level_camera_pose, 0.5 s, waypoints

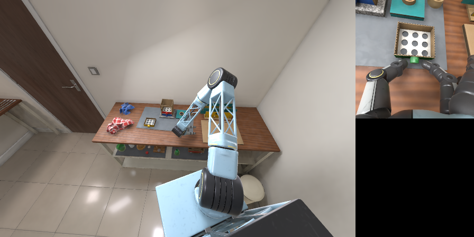R 45 958 711, 14 79 60, 99 -9 -11, 34, tips 0 -30 176, 30 124 157, 0 28 178, -30 124 158. Camera 1779, 0 74 67, 100 0 0
R511739428514579560599491489034t500500500i500500500m500500500r500500500

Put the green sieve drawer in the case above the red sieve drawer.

R512741429514578560599491489019t500507500m500491500r500501499
